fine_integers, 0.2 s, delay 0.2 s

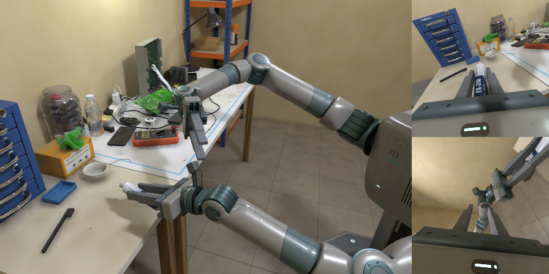R 690 -235 194, 19 96 -20, 0 -20 -98, 45. L 869 -275 77, 60 -76 -23, -80 -59 -11, 35. Camera 956 366 586, -37 -80 -48, -91 42 1
69047,-23525,19383,-17713,1386,-1619,4543,86912,-27513,7668,18767,-10489,15667,3542

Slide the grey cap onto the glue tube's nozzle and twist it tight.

69041,-23517,19386,-17712,1384,-1620,4543,88772,-32009,2839,20049,-8358,15543,3098
